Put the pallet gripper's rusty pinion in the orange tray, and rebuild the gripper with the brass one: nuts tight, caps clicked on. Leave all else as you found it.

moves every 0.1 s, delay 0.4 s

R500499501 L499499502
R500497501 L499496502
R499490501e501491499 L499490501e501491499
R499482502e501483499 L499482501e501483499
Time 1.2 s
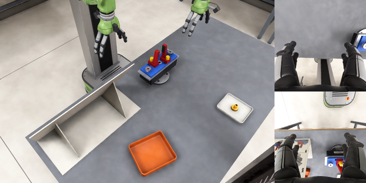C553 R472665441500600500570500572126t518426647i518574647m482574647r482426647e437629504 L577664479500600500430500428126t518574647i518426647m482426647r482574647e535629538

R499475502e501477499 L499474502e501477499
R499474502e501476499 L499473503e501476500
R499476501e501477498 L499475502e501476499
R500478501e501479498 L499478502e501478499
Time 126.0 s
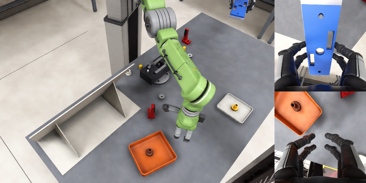C553 R547684343500600500530500595025t518479646i518520647m482520646r482480646e522616415 L643662519500600500409500541069t518542646i518457646m482457646r482542646e573623542

R546499527
R545499527
R545499527
R546498526
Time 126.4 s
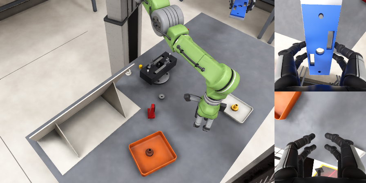C553 R567684354500600500530500595025t518479646i518520647m482520646r482480646e529617421 L643662519500600500409500541069t518542646i518457646m482457646r482542646e573623542

R545499526
R545499526
R543499526
R541499524e525489502
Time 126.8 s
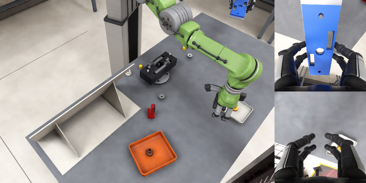C553 R587684365500600500530500595025t518479646i518520647m482520646r482480646e537618424 L643662519500600500409500541069t518542646i518457646m482457646r482542646e573623542

R534499520
R526500516
R515504510
R506507505
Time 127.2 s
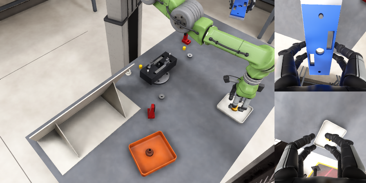C553 R607684375499600500530500595025t518479646i518520647m482520646r482480646e547616426 L643662519500600500409500541069t518542646i518457646m482457646r482542646e573623542

R500506502
hold
hold
hold
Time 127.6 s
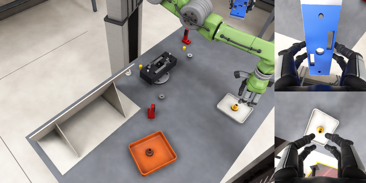C553 R617685381500600500530500595025t518479646i518520647m482520646r482480646e555612426 L643662519500600500409500541069t518542646i518457646m482457646r482542646e573623542

hold
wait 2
R498500500
hold
R498499500 L498498500
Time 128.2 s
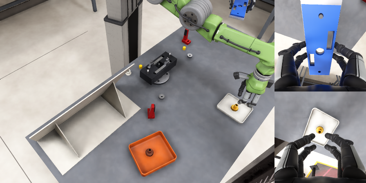C553 R617686381500600500530500595025t518479646i518520647m482520646r482480646e555613426 L643662519500600500409500541069t518542646i518457646m482457646r482542646e573623542

hold
hold
R500508500
R502517499
R502522499
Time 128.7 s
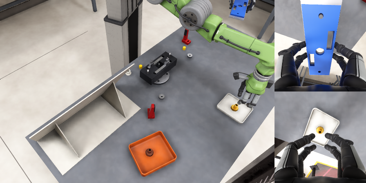C553 R617687380500600500530500595025t518479646i518520647m482520646r482480646e555613426 L643662519500600500409500541069t518542646i518457646m482457646r482542646e573623542

R500523500
R498519501
R498512501
hold
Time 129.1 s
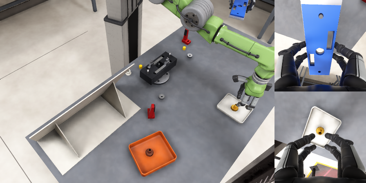C553 R618692380500600500530500595025t518479646i518520647m482520646r482480646e556613425 L643662519500600500409500541069t518542646i518457646m482457646r482542646e573623542

R498501501
hold
R499499501
hold
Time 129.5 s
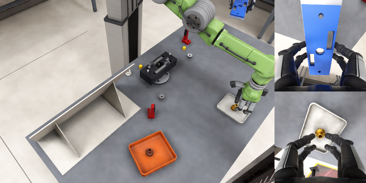C553 R618699380500600500530500595025t518479646i518520647m482520646r482480646e558614424 L643662519500600500409500541069t518542646i518457646m482457646r482542646e573623542

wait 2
R499498501
R500499500
R500499500 Lt500461489r499446476
R499499501500501500500
hold
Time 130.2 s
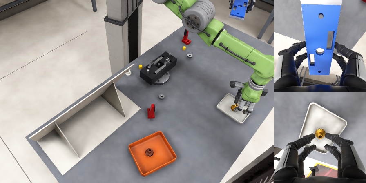C553 R618699380500600500530500595025t518479646i518520647m482520646r482480646e558615424 L643662519500600500409500541069t518542646i518457646m482457646r482542646e573623542

hold
hold
Rt500504500i500495500m500496500r500504500
hold
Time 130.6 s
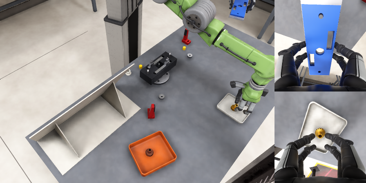C553 R618699380500600500531500595025t518479646i518520647m482520646r482480646e558614424 L643662519500600500409500541069t518542646i518457646m482457646r482542646e573623542

Rt500504500i500495500r500504500
Rt500504500i500495500m500496500r500504500
Rt500504500i500495500r500504500
Rt500504500i500495500m500496500r500504500
Rt500499500i500499499m500496500r500504500
Rt500499500r500504501
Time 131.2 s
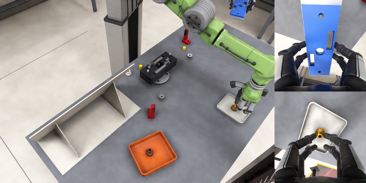C553 R618699380500600500531500595017t518483646i518516647m482516646r482484646e558614424 L643662519500600500409500541069t518542646i518457646m482457646r482542646e573623542

Rm500496501r500504501
Rm500496501r500505500
Ri500501500m500495500r500506499
Rt500501500i500500501m500498499r500502499
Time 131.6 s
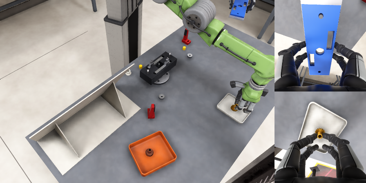C553 R618699380500600500531500595011t518486647i518513647m482512646r482488646e558614424 L643662519500600500409500541069t518542646i518457646m482457646r482542646e573623542

Rt500508497i500490496m500490495r500510495
Rt500515494i500480491m500481490r500520490
Rt500518491i500474486m500475485r500525485
Rt500517492i500476488m500476486r500524486
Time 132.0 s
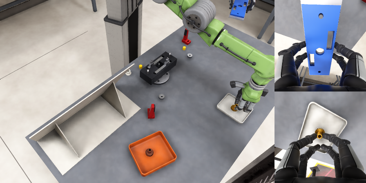C553 R618699380500600500531500595013t518485647i518513646m482508647r482493647e558614424 L643662519500600500409500541069t518542646i518457646m482457646r482542646e573623542

Ri500476488
R499494501
R499488501
R499478500
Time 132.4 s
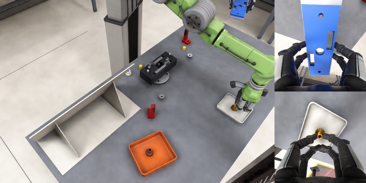C553 R618699380500600500531500595008t518488646i518511646m482506646r482496646e558614424 L643662519500600500409500541069t518542646i518457646m482457646r482542646e573623542

R498469501
R499461504
R500455509
R501457519
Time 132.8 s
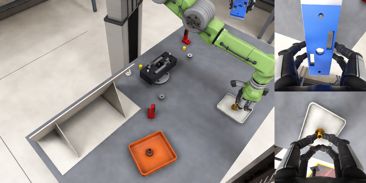C553 R619697380500600500531500595008t518488646i518511646m482506646r482496645e558614424 L643662519500600500409500541069t518542646i518457646m482457646r482542646e573623542

R503467533500501501500
R504478546500503501500
R506486553501506501500
R506491556501508501500e497502525
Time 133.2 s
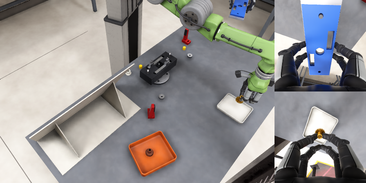C553 R619682381501600500531500595008t518488646i518511646m482506646r482496645e555612427 L643662519500600500409500541069t518542646i518457646m482457646r482542646e573623542

R506493557501509500500e497501524
R506493556501509500500
R506493555501509500500
R505493550501508501500
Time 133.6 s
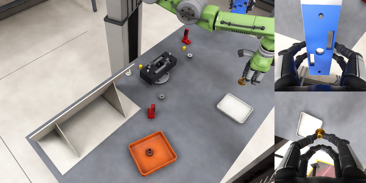C553 R621671398501600499536500593008t518488646i518511646m482506646r482496645e553613436 L643662519500600500409500541069t518542646i518457646m482457646r482542646e573623542

R504494542501506501500
R502495531500504500500
R501497521
R500498512501501500500
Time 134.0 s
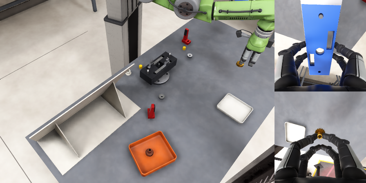C553 R624668422501600499548500588008t518488646i518511646m482506646r482496645e551615446 L643662519500600500409500541069t518542646i518457646m482457646r482542646e573623542

hold
hold
hold
hold
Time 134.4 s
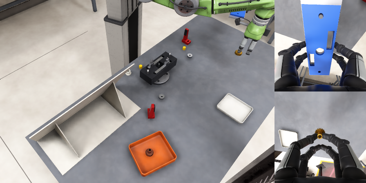C553 R626667436500600499553501585008t518488646i518511646m482506646r482496645e551615452 L643662519500600500409500541069t518542646i518457646m482457646r482542646e573623542

hold
B495497495
B485492487
B473487478
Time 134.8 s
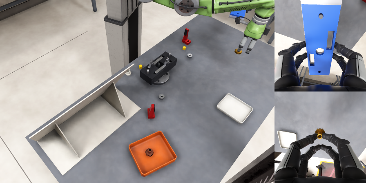C553 R626667437500600500554500584008t518488646i518511646m482506646r482496645e551615452 L643662519500600500409500541069t518542646i518457646m482457646r482542646e573623542

B463482470
R491496499 B454478463
B447475458
B443473454
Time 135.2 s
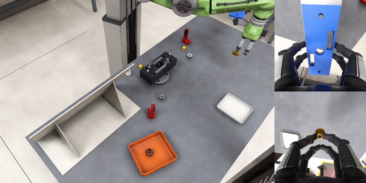C553 R622667435499600500556501583008t518488646i518511646m482506646r482496645e547615451 L641663516499600500410499544069t518542646i518457646m482457646r482542646e571623541

L501498501 B441472452
B441473452
B444474454
B448476457
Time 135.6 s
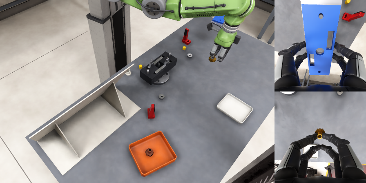C553 R587666422500600500565500576008t518488646i518511646m482506646r482496645e519615448 L615662501500600500416500554069t518542646i518457646m482457646r482542646e552623535

B454478462
B463482469
B473486477
B484492487
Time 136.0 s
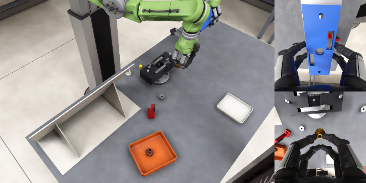C553 R547666413500600500575500566008t518488646i518511646m482506646r482496645e483615448 L585662487500600500424500565069t518542646i518457646m482457646r482542646e528623529

hold
hold
hold
hold
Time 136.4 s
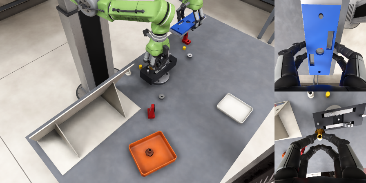C553 R521666410501600500580500560008t518488646i518511646m482506646r482496645e459615450 L566662480500600500430500571069t518542646i518457646m482457646r482542646e511623527

hold
hold
hold
hold
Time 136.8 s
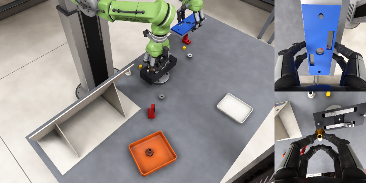C553 R523667410499600500580500560008t518488646i518511646m482506646r482496645e457615451 L567663480499600500430500571069t518542646i518457646m482457646r482542646e510623527

hold
hold
R505498509
R508497519
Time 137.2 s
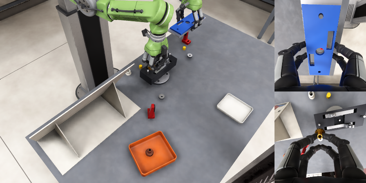C553 R521666410500600500580500560008t518488646i518511646m482506646r482496645e456615451 L566662481500600500430500571069t518542646i518457646m482457646r482542646e509623527

R513497528
R516499532
R517500531500499500500
R514502525
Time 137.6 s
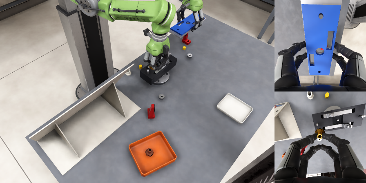C553 R523666412500600500580500560008t518488646i518511646m482506646r482496645e457615451 L567663480500600500430500571069t518542646i518457646m482457646r482542646e509623527

R509507516
R504513508
R500517504
R498517501
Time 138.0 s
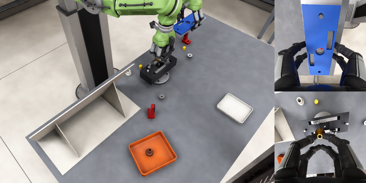C553 R530666425499600500580501560008t518488646i518511646m482506646r482496645e460615456 L566662481500600500430500571069t518542646i518457646m482457646r482542646e509623527

R498514500
R498509500
R499504500500500499500
hold
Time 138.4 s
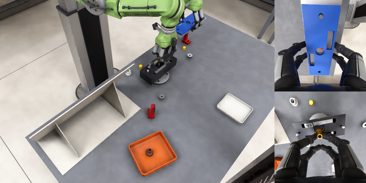C553 R533672428499600500580501560008t518488646i518511646m482506646r482496645e462617457 L567662480500600500430500571069t518542646i518457646m482457646r482542646e509623527

hold
R498499501
hold
hold
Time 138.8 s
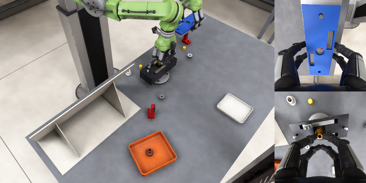C553 R533676428500600500580500560008t518488646i518511646m482506646r482496645e461619457 L566662480500600500430500571069t518542646i518457646m482457646r482542646e509623527

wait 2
L498497500
R498499500 L498494500
R498499499 L498493500
L498495500
R498499500
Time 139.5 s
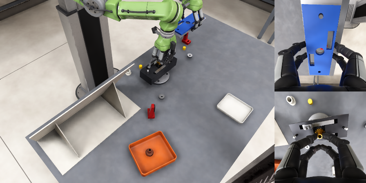C553 R533676428500600500580500560008t518488646i518511646m482506646r482496645e461620457 L566662480500600500430500571069t518542646i518457646m482457646r482542646e509623527

hold
hold
R498499501
hold
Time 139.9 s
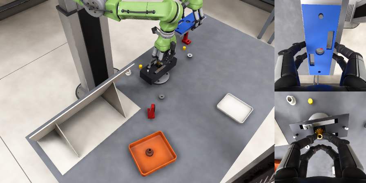C553 R532676428500600500580500560008t518488646i518511646m482506646r482496645e461620457 L566661480500600500430500571069t518542646i518457646m482457646r482542646e509622527

R497500501
R497501501
R498502501
R498503501
R499504500
R499505500
